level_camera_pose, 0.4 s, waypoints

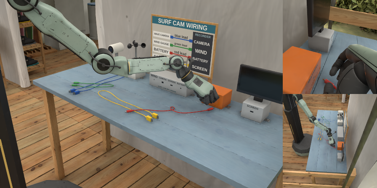R 333 641 1301, 32 89 31, 71 0 -71, 10, tips 22 36 129, 23 77 131, 8 52 89, -14 48 80. Base. Camera 1491, 0 42 91, 100 0 0
R583660575532589531571500429010t500500500i500500500m500500500r500500500 B500500500

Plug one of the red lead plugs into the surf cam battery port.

R571659562532589531571500429010t500500501m499500499 B501500500
